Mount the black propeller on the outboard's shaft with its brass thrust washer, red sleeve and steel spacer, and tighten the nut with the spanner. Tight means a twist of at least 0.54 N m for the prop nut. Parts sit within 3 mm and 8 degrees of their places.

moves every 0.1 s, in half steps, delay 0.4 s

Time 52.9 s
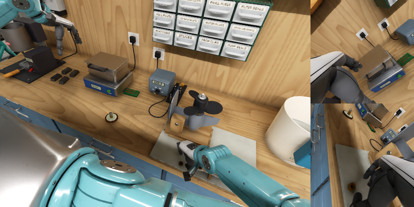C543 R533653328500600500467500594024t517520607i516574607m506544574e558565248 L414576411500600500471500404096t515512623i521394624m504394625e343560372

R498506500t500499500
Rt500501499i500496499m500500499
Rt500499500i499500500m500499500
Rt500503499i500497499m500500499
Rt500502500i500498501m500500501
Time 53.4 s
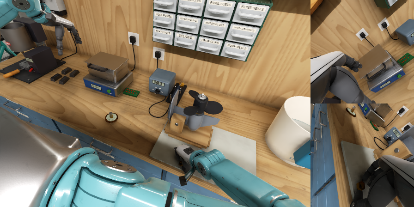C543 R531659327500600500467500594016t517525607i518568607m506544574e559569249 L414576411500600500471500404096t515512623i521394624m504394625e343560372

Rt501504500i501496501
Rt501504501i501496501
Rt501504500i501495500
Rt500503500i500495500
Rt500503500i500495500
Rt500499499i500499499
Rt500501498i500498498m500500497
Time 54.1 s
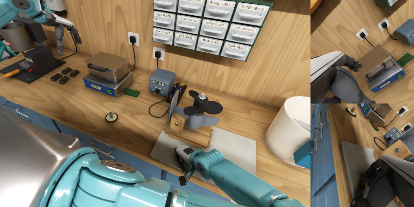C543 R531659327500600500467500594009t518529607i518562608m506543574e559569249 L414576411500600500471500404096t515512623i521394624m504394625e343560372

Rt500502498
R500502500t500504499i500497499m500500497
Rm500500497
R500502500i501496499m500500497
Rm500500497
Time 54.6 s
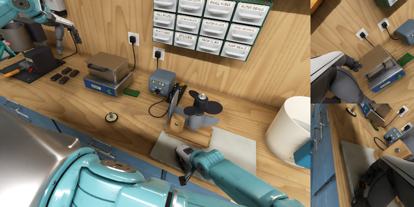C543 R531659327500600500467500594006t517530606i518559607m506543573e559569249 L414576411500600500471500404096t515512623i521394624m504394625e343560372

Rm500500497
hold
Rm500500497
hold
R500496500
R500478502
